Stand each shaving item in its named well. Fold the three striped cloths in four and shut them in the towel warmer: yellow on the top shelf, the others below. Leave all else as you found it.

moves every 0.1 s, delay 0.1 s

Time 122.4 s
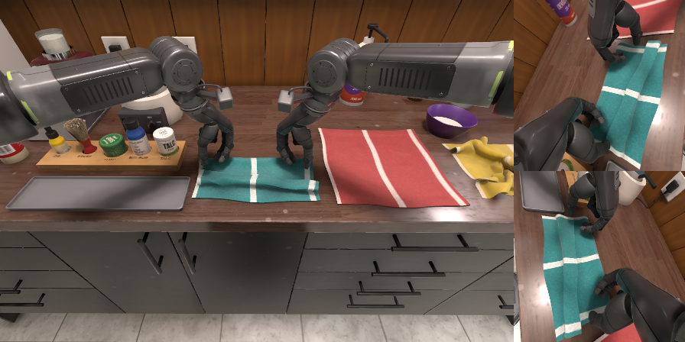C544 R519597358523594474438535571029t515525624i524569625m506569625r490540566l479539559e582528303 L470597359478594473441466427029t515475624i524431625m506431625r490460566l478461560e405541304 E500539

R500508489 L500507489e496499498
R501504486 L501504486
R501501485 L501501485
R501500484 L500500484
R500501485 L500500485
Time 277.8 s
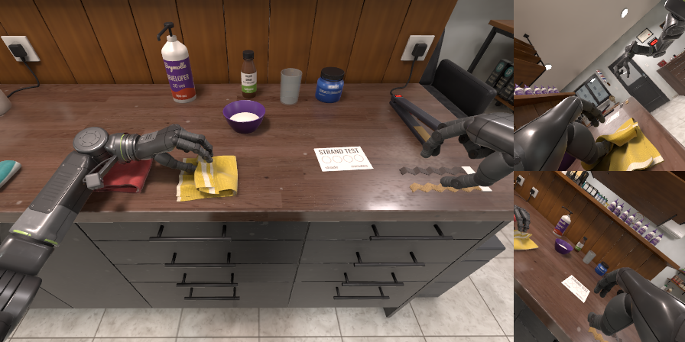C544 R568568325488590542475456587035t515522624i524572625m506572626r490540566l479539560e633561231 L464596357578562505438578496034t515477624i524429625m506428625r490459563l478460556e395602285 E500539

Lm500501500r500500502l501500502
Lr500500502
Ll500500502
Lr500501501
Ll500500501
Ll501501501
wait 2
L498500500500500501500
L497500500500500502500
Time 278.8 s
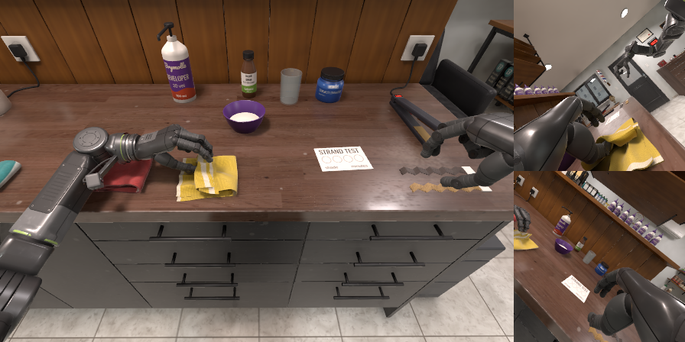C544 R568568325488590542475456587035t515522624i524572625m506572626r490540566l479539560e633561231 L464596357578562505438578496034t515478624i524429625m506429625r490460566l479461560e395602285 E500539

L495500499500500504500
L494499499500500505500
L493499499500500506500
L492499499500500506500
L492500499500500507500
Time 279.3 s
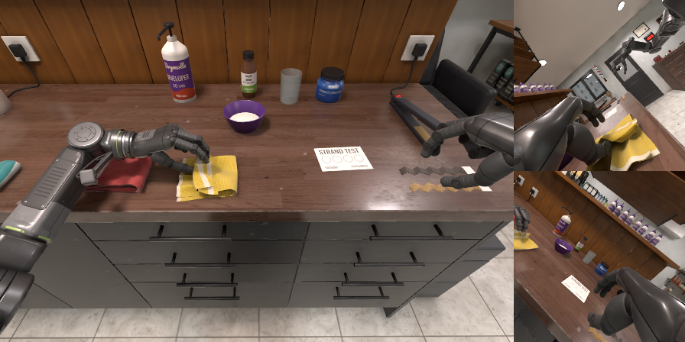C544 R568568325488590542475456587035t515522624i524572625m506572626r490540566l479539560e633561231 L462596357573568505432573496034t515478624i524429625m506429625r490460566l479461560e394600285 E500539

L492501499500499507500
L492500499499499507500
L492499499499500507500
L493499499500500506500
L493500499500500506500
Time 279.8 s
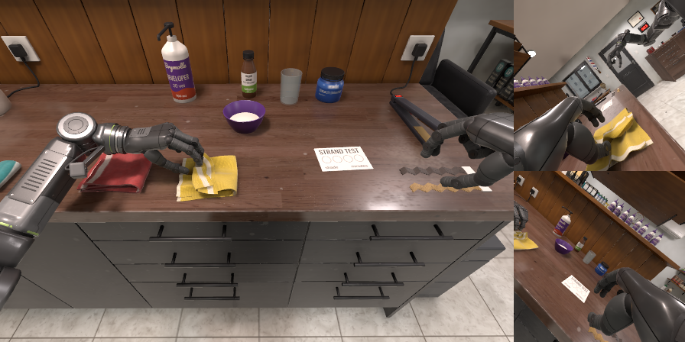C544 R568568325488590542475456587035t515522624i524572625m506572626r490540566l479539560e633561231 L458597357564577504423564495034t515478624i524429625m506429625r490460566l479461560e391596285 E500539

L493500499500500507500
L493499499500500507500
L493500499499500507500
L493500499499500507500
L492500499500500507500
